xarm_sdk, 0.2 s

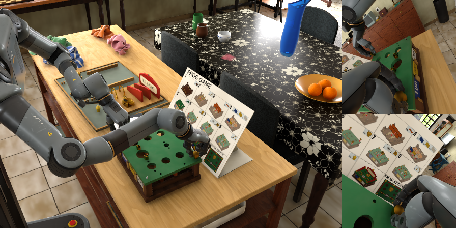R 681 -243 134, -1 0 -100, 99 16 -1, 16, tips 17 31 123, 25 64 124, 6 64 124, -13 41 58. L 428 -53 133, 1 1 -100, -64 77 0, 17, tips 17 -30 123, 25 -64 125, 6 -64 124, -13 -41 57. Base. Camera 326 -1125 983, 23 78 -58, 96 -29 -1
right.set_servo_cartesian([681.2, -243.5, 134.1, -179.3, -0.2, 98.9])
right.set_gripper_position(146)
right.move_thumb(16.8, 31.2, 122.7)
right.move_index(25.1, 64.0, 124.0)
right.move_middle(5.6, 64.4, 124.1)
right.move_ring(-13.4, 41.1, 57.8)
left.set_servo_cartesian([427.7, -52.9, 132.9, -180.0, 0.5, -140.5])
left.set_gripper_position(153)
left.move_thumb(17.1, -30.2, 122.8)
left.move_index(25.1, -64.2, 124.6)
left.move_middle(5.6, -63.7, 124.4)
left.move_ring(-13.4, -41.2, 57.4)
base.move(0.0, 0.0, 0.0)

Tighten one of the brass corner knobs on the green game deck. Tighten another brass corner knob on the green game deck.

right.set_servo_cartesian([683.5, -243.3, 131.9, -179.2, 0.2, 73.4])
right.set_gripper_position(15)
right.move_thumb(18.9, 50.2, 115.6)
right.move_index(24.1, 55.0, 121.0)
right.move_middle(5.6, 53.4, 120.1)
right.move_ring(-13.4, 42.1, 56.8)
left.set_servo_cartesian([427.1, -51.7, 132.8, -180.0, -0.2, -165.5])
left.set_gripper_position(17)
left.move_thumb(18.1, -46.2, 117.8)
left.move_index(24.1, -54.2, 121.6)
left.move_middle(5.6, -55.5, 121.1)
left.move_ring(-13.3, -41.9, 57.0)
base.move(-0.1, 0.0, 0.0)
